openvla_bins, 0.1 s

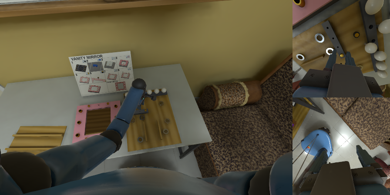R 511 493 595, 0 54 84, 90 37 -24, 94. L -39 55 913, 0 54 84, 45 -75 48, 31. Base. Camera 884, 0 -54 -84

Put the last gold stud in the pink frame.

128 128 128 128 128 128 255 135 131 130 128 128 128 84 128 128 128
